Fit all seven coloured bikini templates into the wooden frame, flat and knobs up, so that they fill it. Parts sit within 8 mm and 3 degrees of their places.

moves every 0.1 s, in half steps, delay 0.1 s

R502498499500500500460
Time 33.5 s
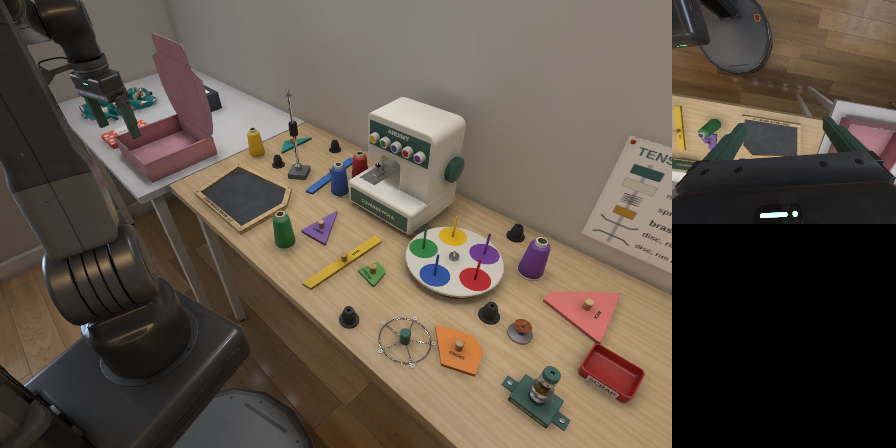C541 R374598453500600500416500554110e397498373

R513504494500496500460
R531512489500492500460
R560524481500486500460
R586534474500478500460
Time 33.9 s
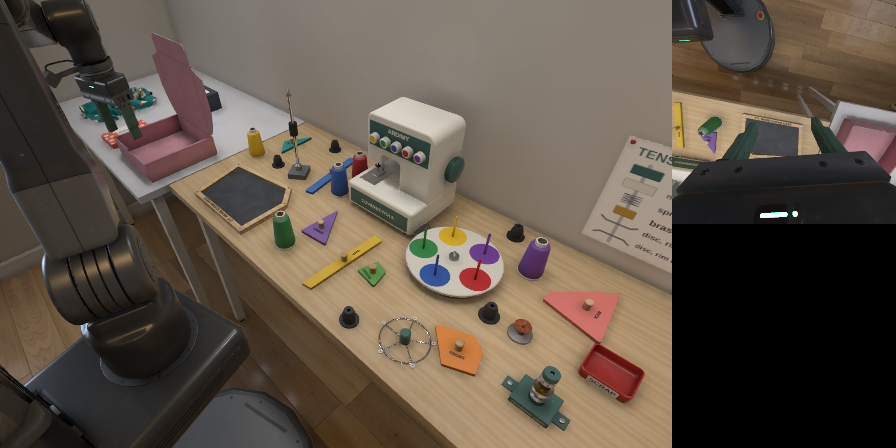C541 R378600451500600500413500550066e397498372

R601542468500474500500
R606544465500472500500
R606544465500472500500
R607544466502472499500
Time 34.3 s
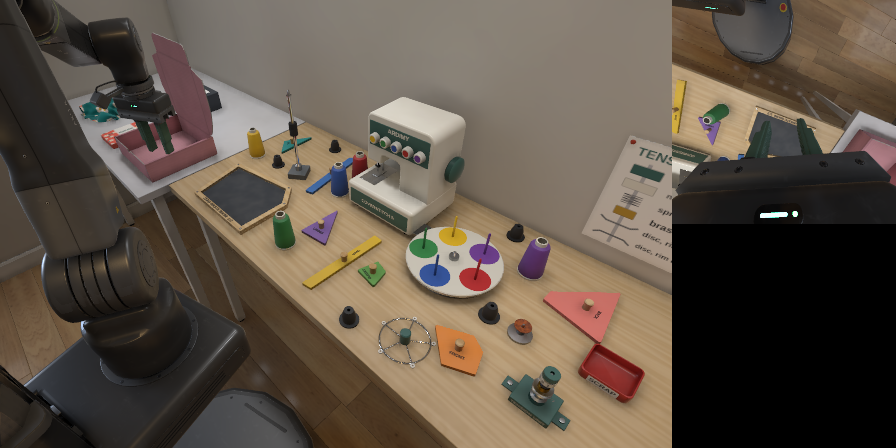C541 R399609445500600500405500532036e403496370

R607546466502472499500
R606546467499470498500
R606546467499468498500
R605546470502466499500
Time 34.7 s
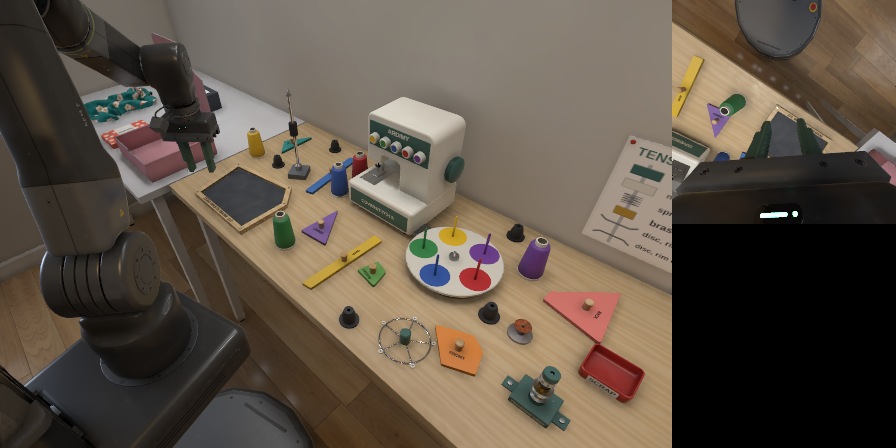C541 R422619438499600500401500511036e408497371

R607548469502468499500
R608548471499474498500
R607548469499480498500
R606546472501484497500
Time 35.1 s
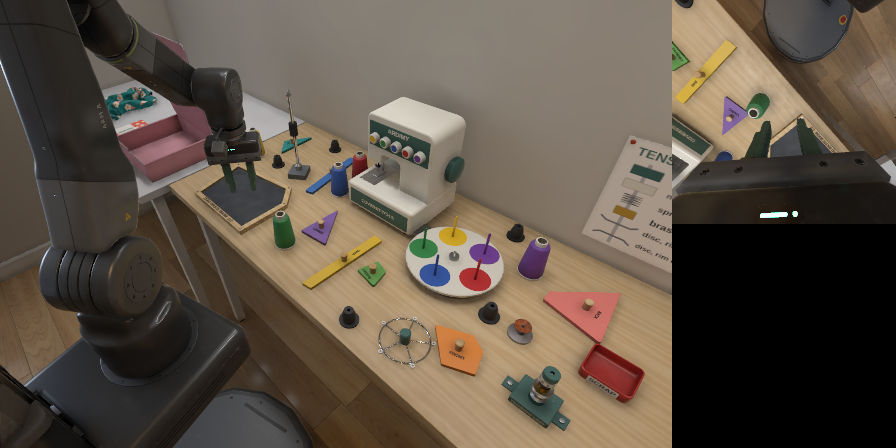C541 R444629431499600500401499490036e416499379

R607546469501488497500
R607548469499490498500
R607548469499492498500
R606550472501494497500
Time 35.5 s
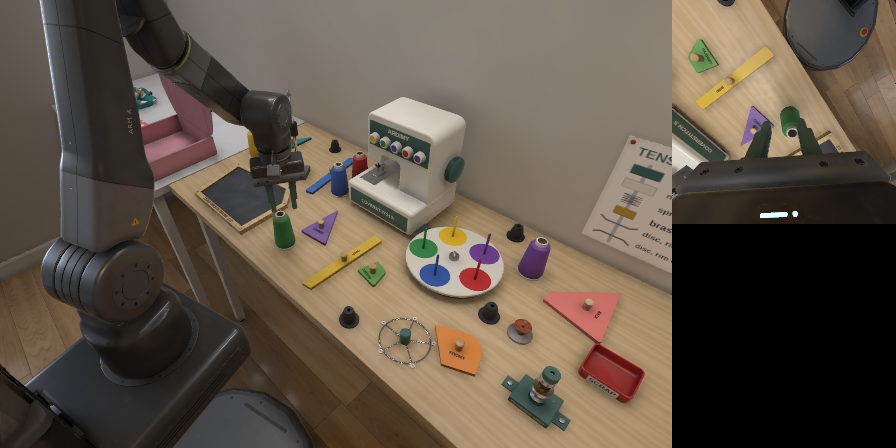C541 R467640425499600500402499481036e429503387

R604552471501494497500
R601558471499492498500
R589562474500494500500
R573562480502496499500
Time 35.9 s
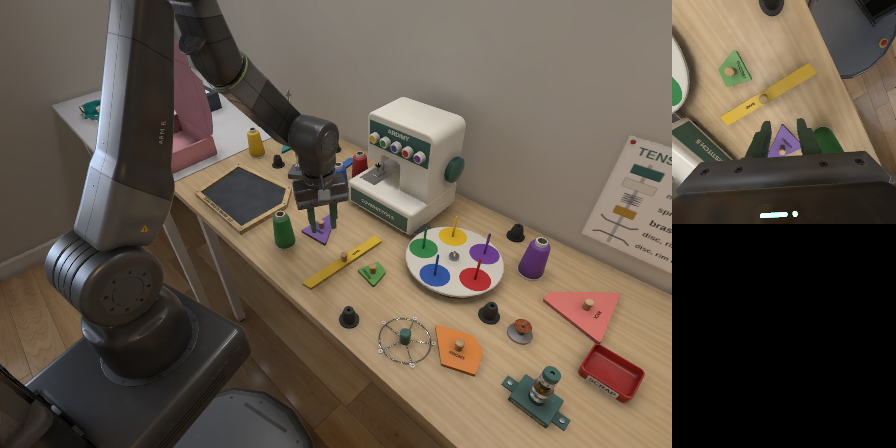C541 R489652419499600500403499475036e446512394

R549552486501496497500
R524538493
R506522498
hold
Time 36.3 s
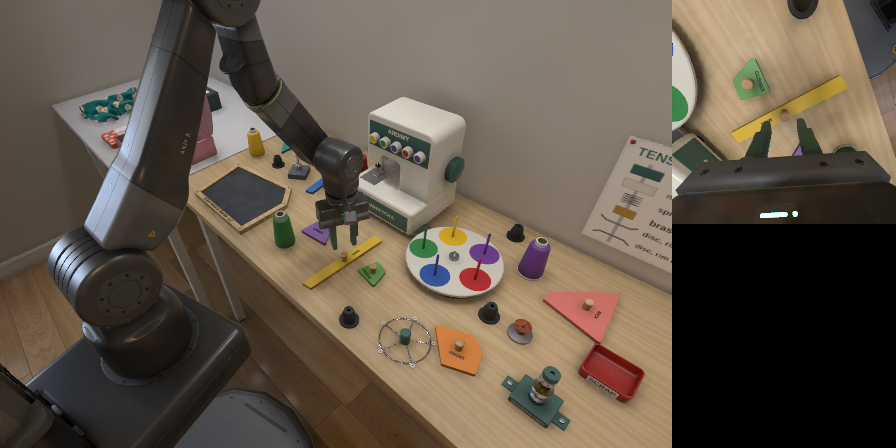C541 R498662416500600500404500473036e459520398

hold
R499498498
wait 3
R497498499
hold
hold
R499502498
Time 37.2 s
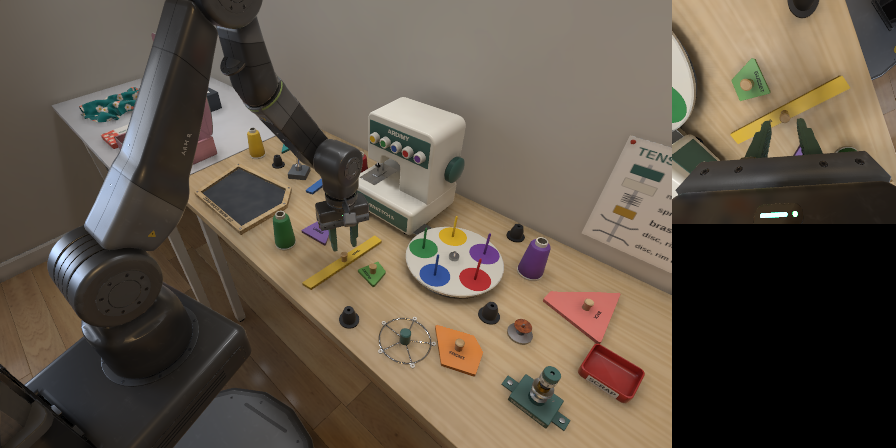C541 R498662416500600500404500473036e459521399

R497518499
R497538499
R497544499
R499536498
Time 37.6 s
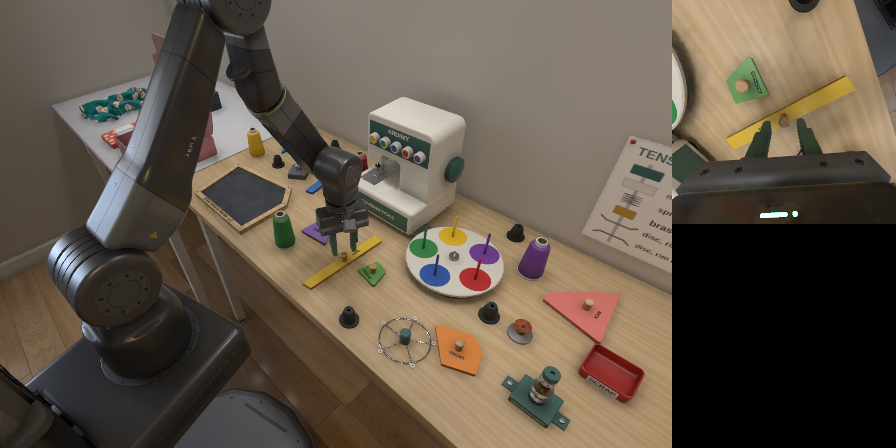C541 R497668416500600500404500473036e461524401

R499522498
R499510498
hold
hold
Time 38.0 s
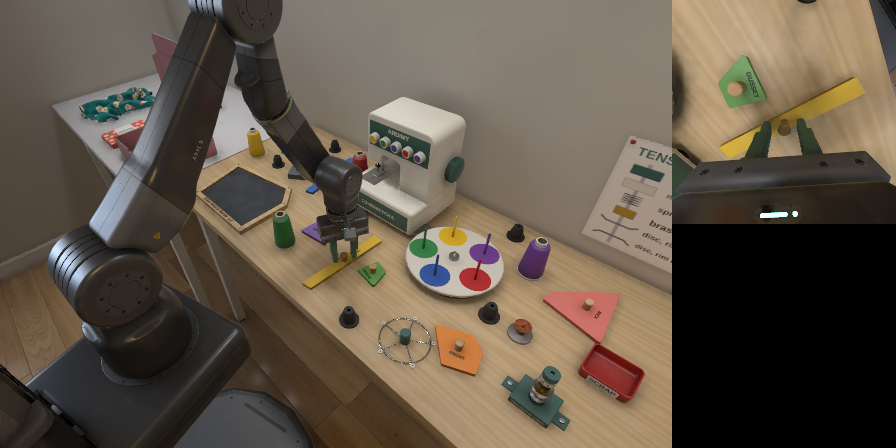C541 R497672416500600500404500474036e464528404

R498498501500500500464
hold
hold
hold
hold
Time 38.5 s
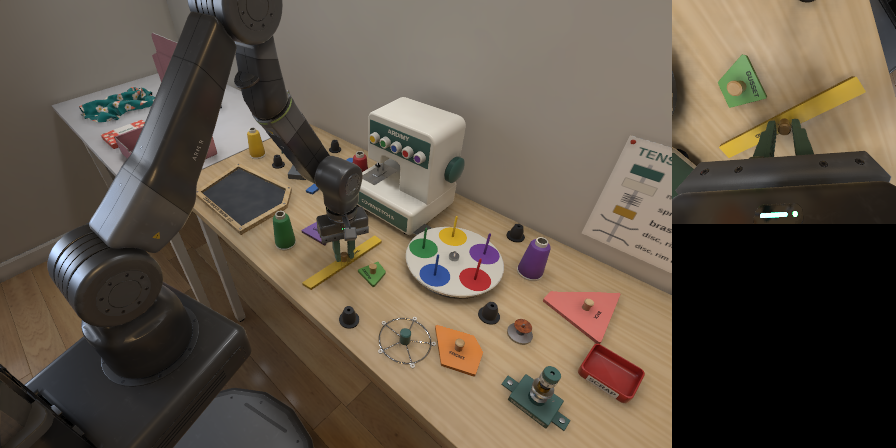C541 R497672416500600500404500474017e464528404

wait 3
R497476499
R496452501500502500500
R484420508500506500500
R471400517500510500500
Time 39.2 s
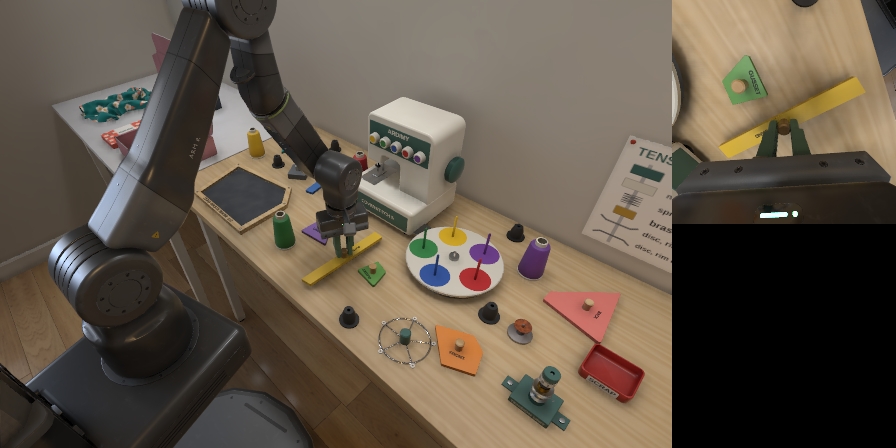C541 R497667417500600500403500474017e461524402

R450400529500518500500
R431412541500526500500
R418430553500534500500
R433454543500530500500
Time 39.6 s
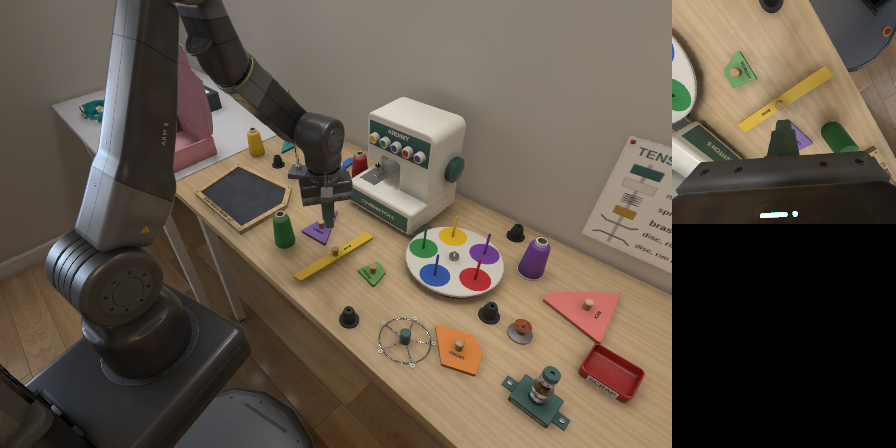C541 R487647423500600500401500487000e445511394

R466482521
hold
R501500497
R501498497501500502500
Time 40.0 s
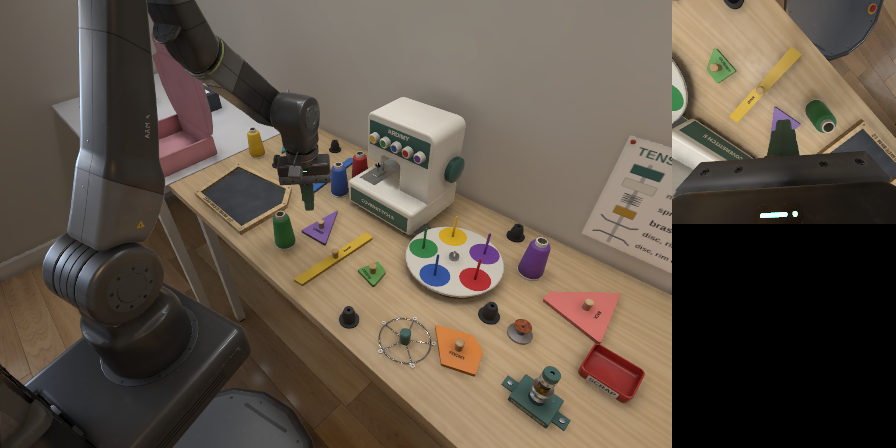C541 R479642429501600500400501500000e438508393

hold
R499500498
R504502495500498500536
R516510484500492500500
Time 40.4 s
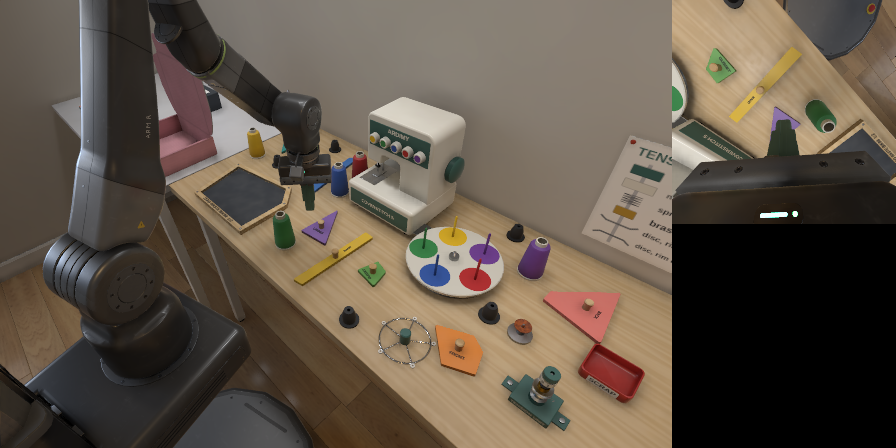C541 R479641429500600500400500500000e438508392

R533526473500482500500
R551546461500470500500
R556562462500466500500
R543572474500474500500
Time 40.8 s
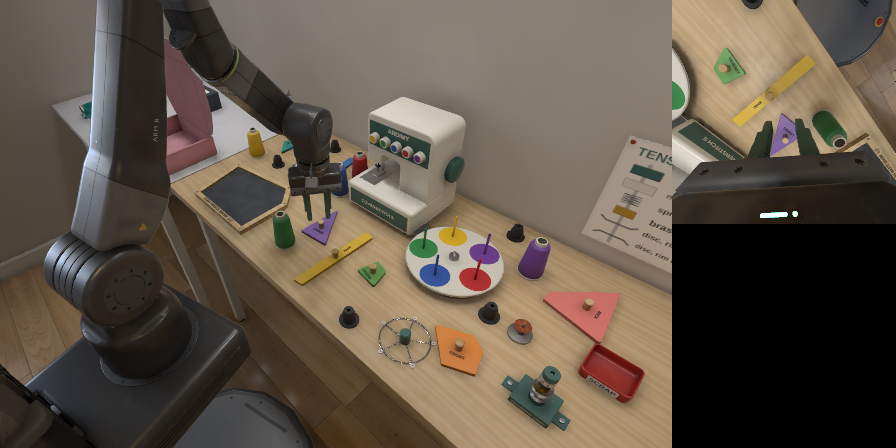C541 R485647424500600500401500487036e444511394

R523568484501484497500
R508548494501492497500
R501526497
R499510498
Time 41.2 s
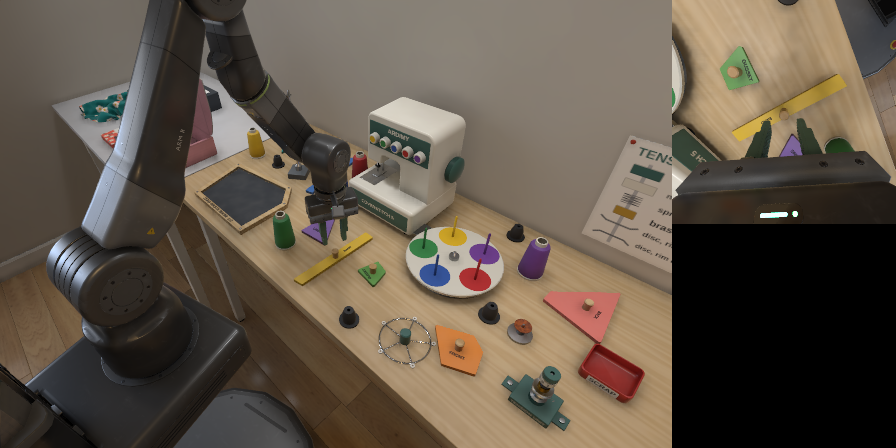C541 R492661420500600500404500473036e455519401

hold
hold
R498520501
R498540501
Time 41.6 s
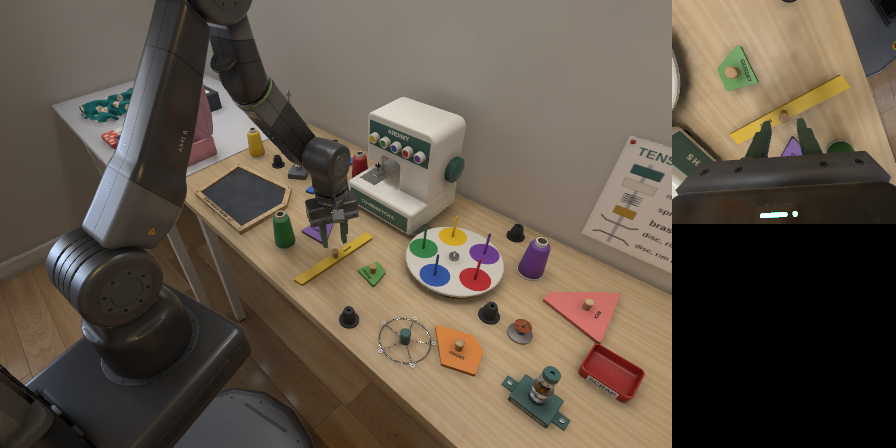C541 R492663420500600500404500473036e456520401

R499544498
R499534498
R499520498
R500510500
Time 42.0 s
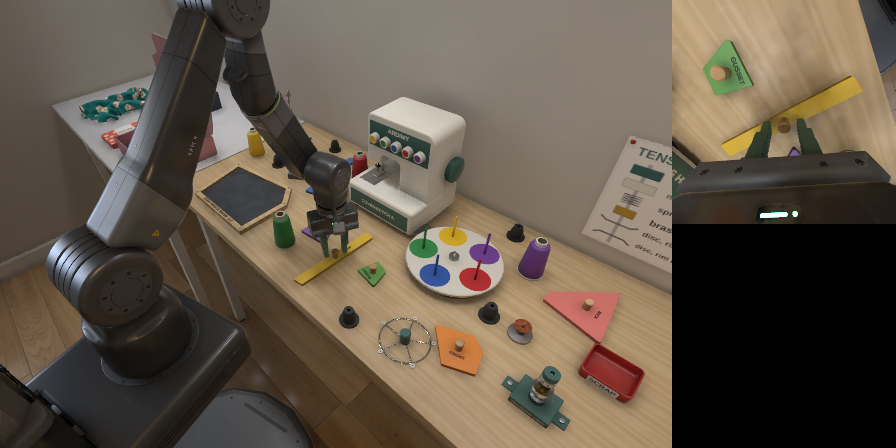C541 R492671420500600500404500473036e460526406

hold
hold
R497498499500500500464
hold
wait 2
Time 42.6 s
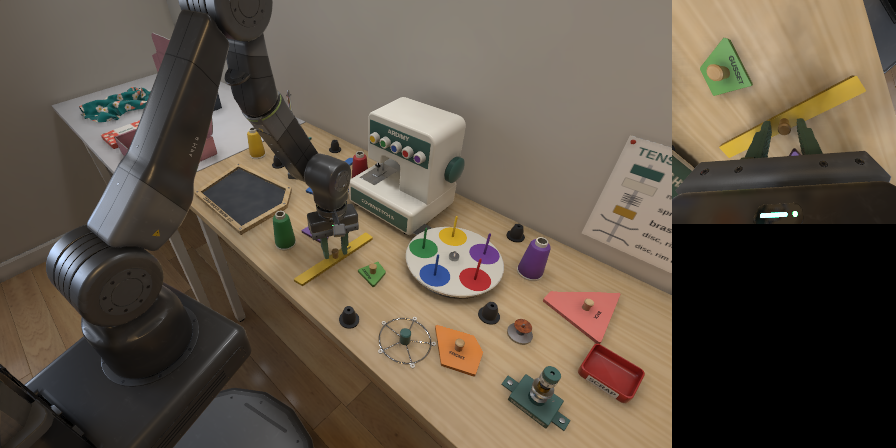C541 R492672420500600500404500473036e460527407

hold
hold
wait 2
R497478499
R496454501500502500500
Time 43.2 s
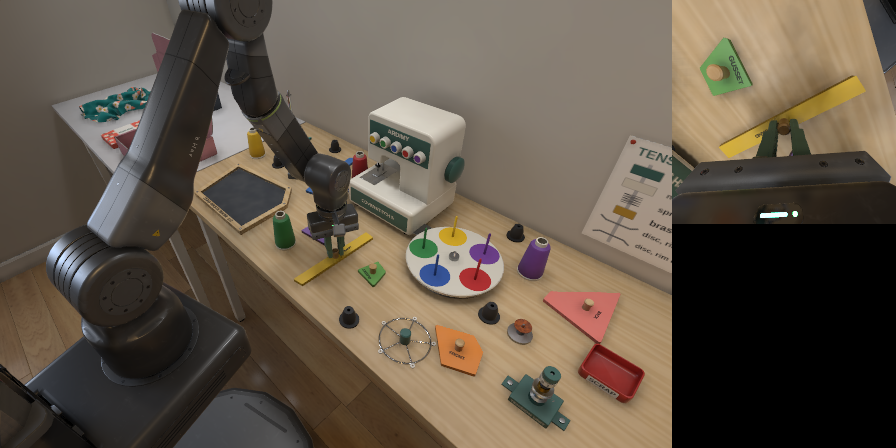C541 R492672420500600500404500473017e460527407

R488422508500506500500
R477402516500512500500
R459398528500518500500
R442408539500526500500
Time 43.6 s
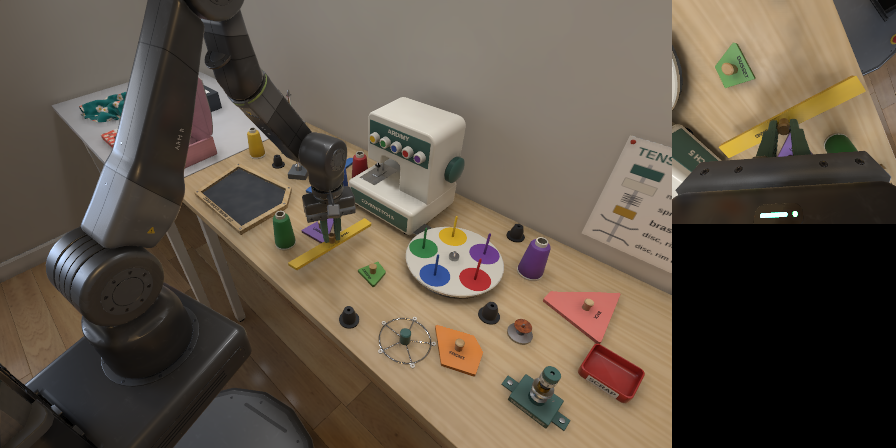C541 R490657422500600500402500478017e451517400

R429424548500534500500
R420440554501540502500
R415460560501544502500
R411478565501548502500
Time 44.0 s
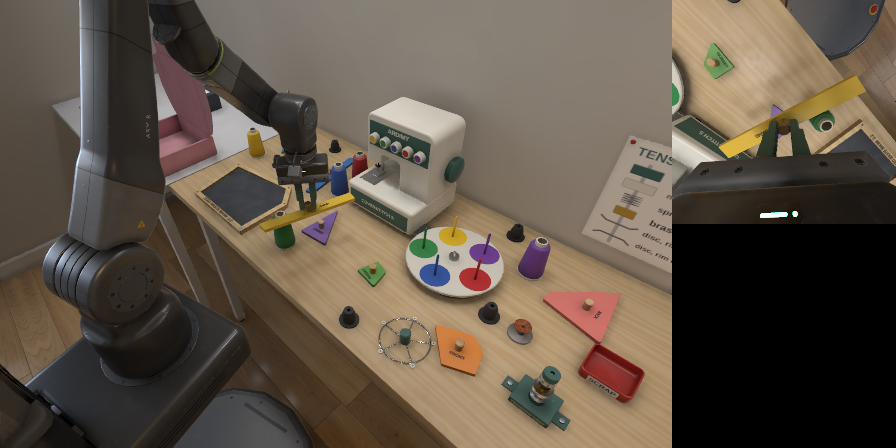C541 R475641432501600500400501502017e436508393

R409494566500550500500
R409506566500550500500
R410514567501548502500
R410518567501548502500
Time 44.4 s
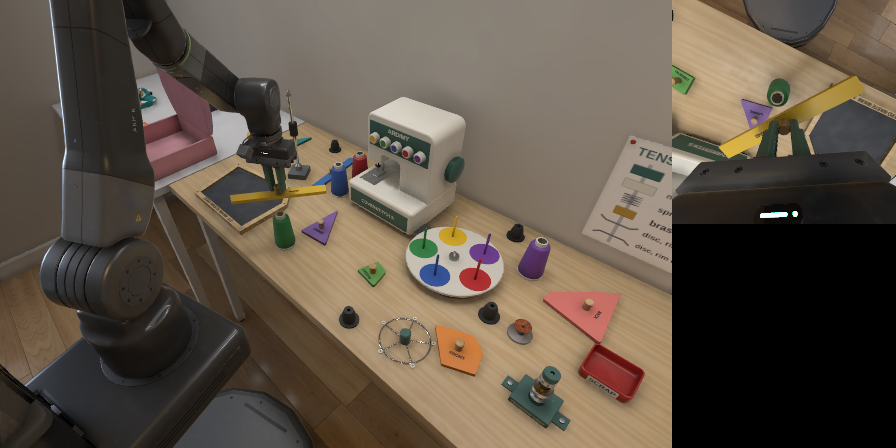C541 R456639446501600500407501537017e425507397

R410522567501548502500
R409524566501548502500
R410526563501548502500
R410528560503550501500
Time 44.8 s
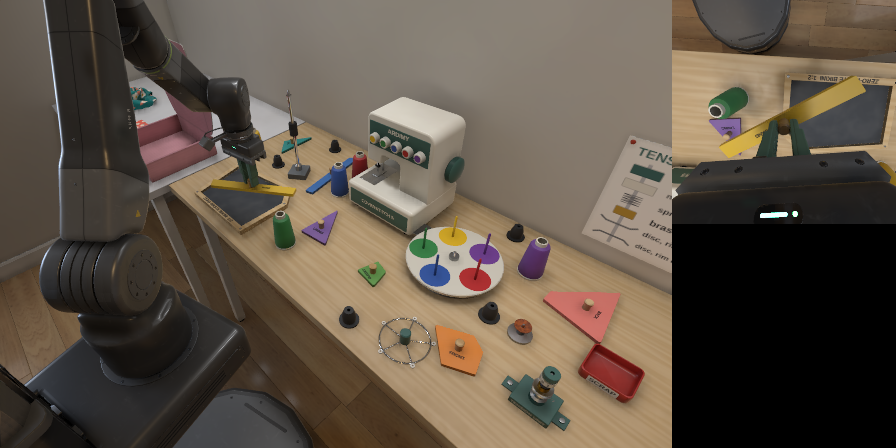C541 R437643460501600499426501567017e415512407

R410532556503552501500
R412538552501550502500
R430548542500542500500
R450556529500530500500
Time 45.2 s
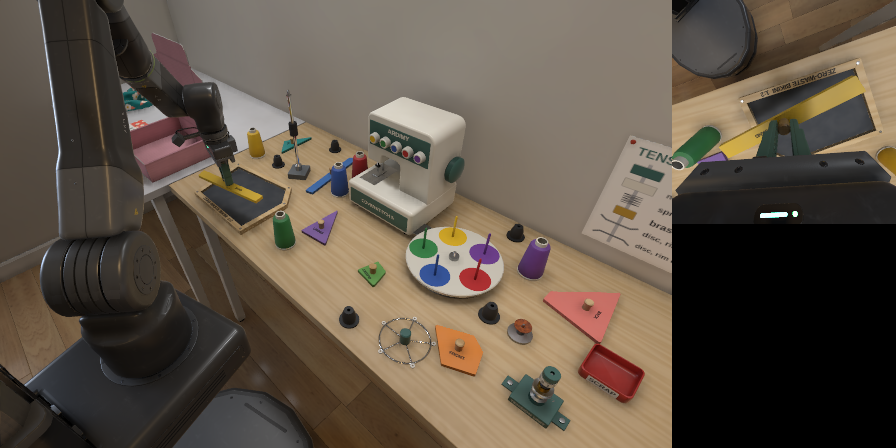C541 R417650473500600500455501589017e405519416

R474548515501518502500
R491530504
R499514498
hold
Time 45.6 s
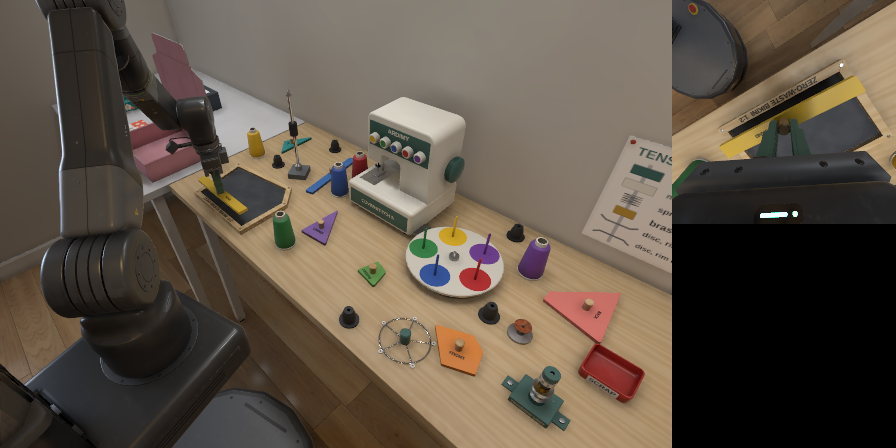C541 R410660477500600499469501595017e401527424

hold
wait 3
R502498496
hold
hold
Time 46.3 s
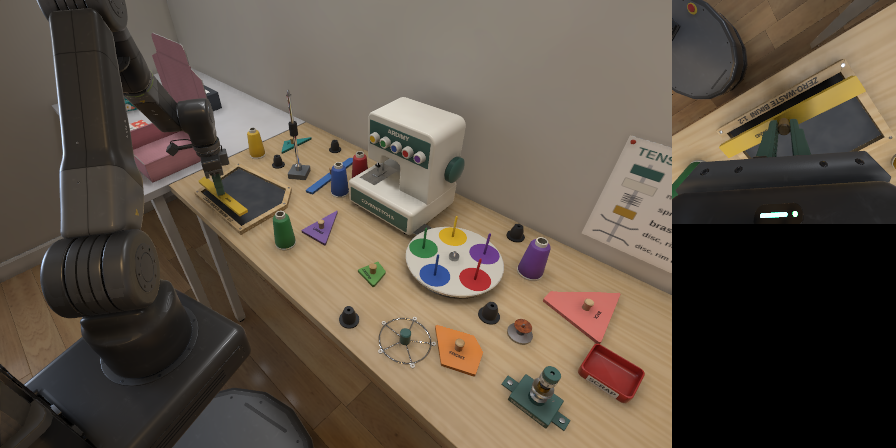C541 R410661477500600499469501595017e401527424

hold
R501512497
R502526496
R502530496
R501526497
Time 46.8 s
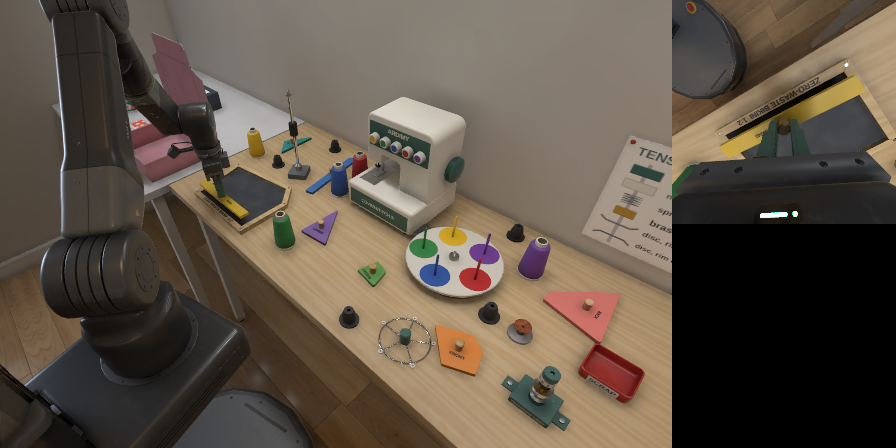C541 R411664477500600499469501595017e401529426

R501522497
R499516498
R497512495
R496510493
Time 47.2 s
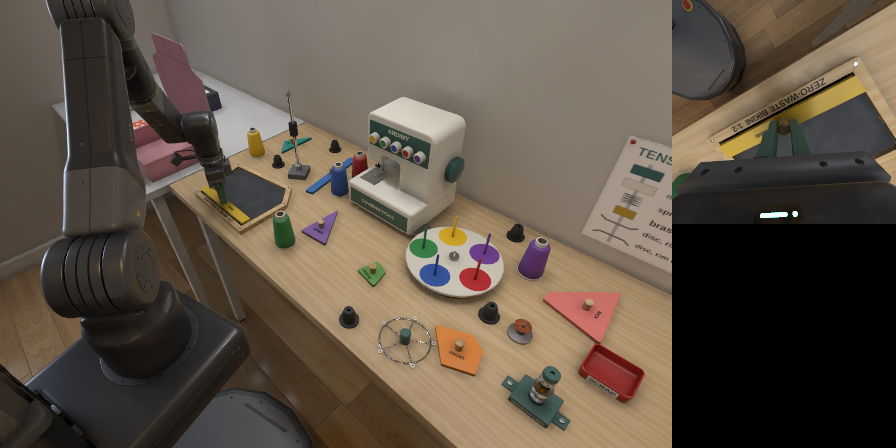C541 R411669477500600499469501595017e400532429

hold
R499500496
hold
hold
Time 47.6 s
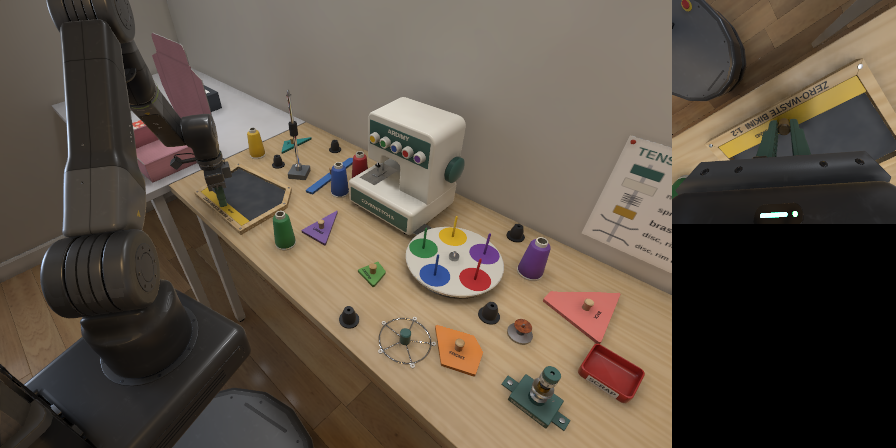C541 R410671476500600500469500595017e400533429

R502498499500500500519
hold
hold
hold
hold
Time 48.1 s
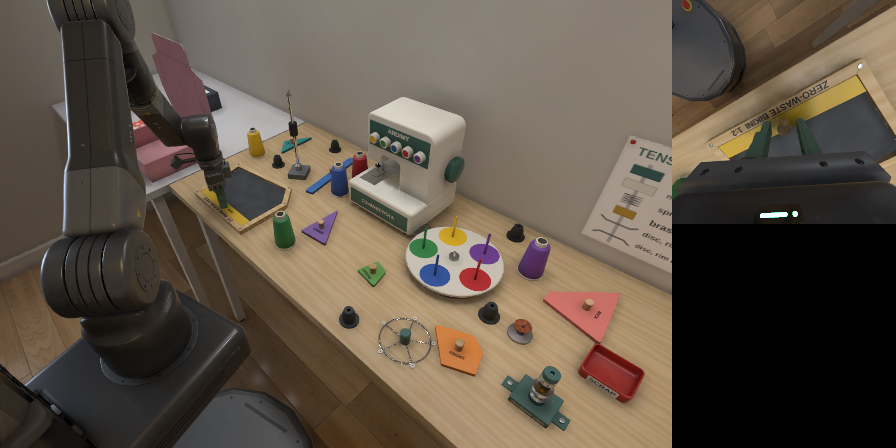C541 R410671476500600499469501595036e400533429

hold
R504478499502498499500
R514454503502492499500
R545440513500474500500
R574440525500456500500
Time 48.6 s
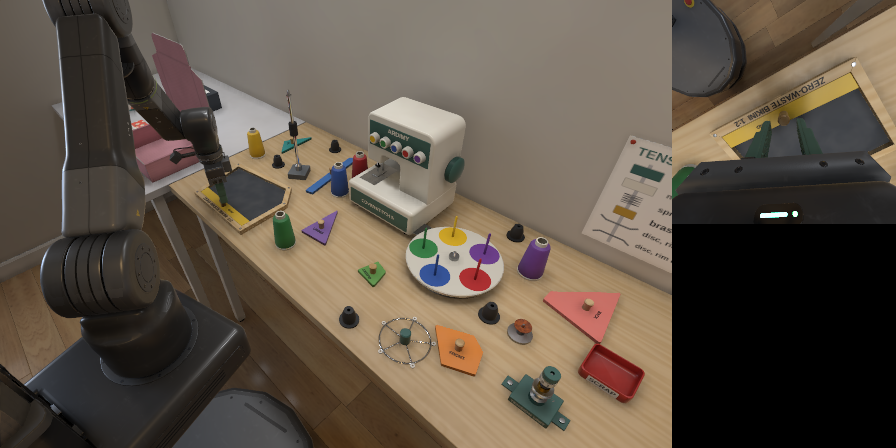C541 R412665477501600500464500593036e401530427

R594452533502444499500
R601466536502440496500
R606476535504438495500
R607478534507438496500
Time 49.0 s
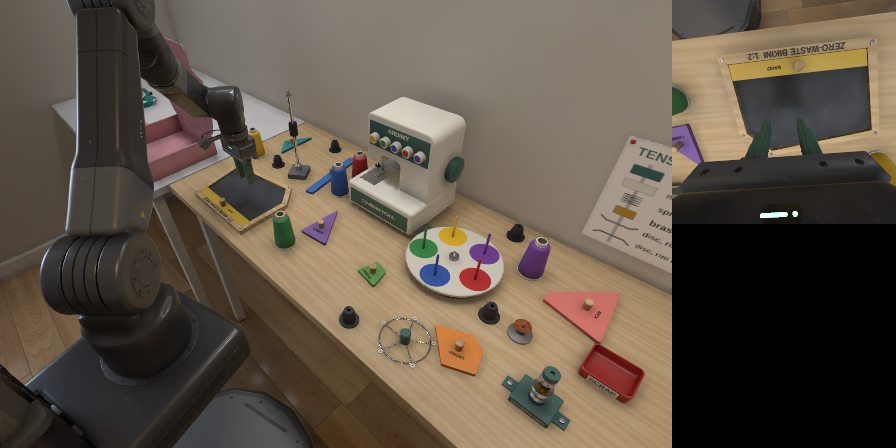C541 R432656485502600501430500571036e412527425

R607478534507438496500
R607478534507438496500
R606480535505438497500
R606482535506438498500
